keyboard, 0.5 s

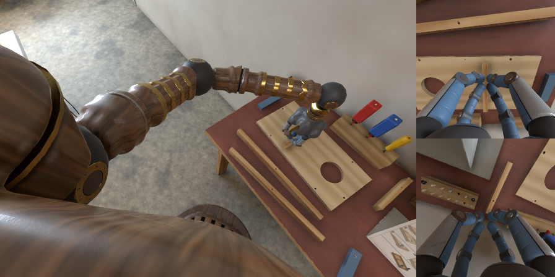R 836 695 173, -1 100 0, -17 -1 99, 18, tips 0 -19 179, 19 0 179, 0 19 179, -18 0 179. L 373 772 391, 0 100 0, -97 0 25, 12, tips 0 16 179, 16 0 179, 0 -16 179, -16 0 179. Base. Camera 877, 0 90 45, 100 0 0

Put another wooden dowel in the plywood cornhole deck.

R> d77 f49 s71 e15 x1
